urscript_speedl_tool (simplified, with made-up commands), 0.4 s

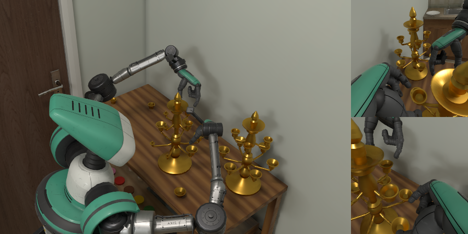R 122 1112 1331, -42 86 28, 52 -2 85, 38, tips 15 10 125, 15 83 126, 6 44 74, -10 40 66, -21 39 60. L 89 1054 1479, -12 86 -50, -96 2 27, 29, tips 15 -16 125, 15 -77 126, 6 -44 73, -9 -39 63, -21 -38 58. Base. Camera 1336, 2 61 79, 100 -4 0

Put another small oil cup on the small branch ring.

right: speedl(in_tool([0.000, 0.000, 0.000, 0.00, 0.00, 0.00]), a=5)
right: rq_move(153)
right: set_thumb([0.000, 0.000, 0.000])
right: set_index([0.000, 0.000, 0.000])
right: set_middle([0.000, 0.000, 0.000])
right: set_ring([0.000, 0.000, 0.000])
right: set_little([0.000, 0.000, 0.000])
left: speedl(in_tool([-0.068, 0.137, -0.104, 0.36, -0.03, -0.59]), a=5)
left: rq_move(176)
left: set_thumb([0.000, 0.000, 0.000])
left: set_index([0.000, 0.000, 0.000])
left: set_middle([0.000, 0.000, 0.000])
left: set_ring([-0.001, -0.002, 0.004])
left: set_little([-0.001, -0.003, 0.004])
set_base([0.000, 0.000, 0.000])
